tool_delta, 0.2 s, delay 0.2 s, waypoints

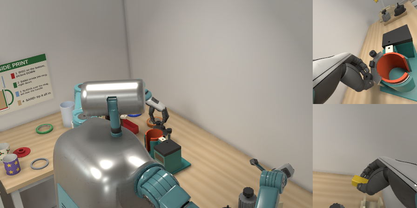R 393 930 1124, -12 76 64, 91 -17 37, 19, tips 15 29 124, 21 62 125, 4 62 125. L -41 1007 1681, 0 100 0, -98 0 21, 24, tips 16 -26 124, 24 -65 125, 7 -66 125. Base. Camera 1172, -2 47 88, 100 5 0

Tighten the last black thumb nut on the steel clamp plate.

R500500500500500500485t501516495i499491498m500494498 L499500501500500440504t499502500i500498500m500497500 B500500500
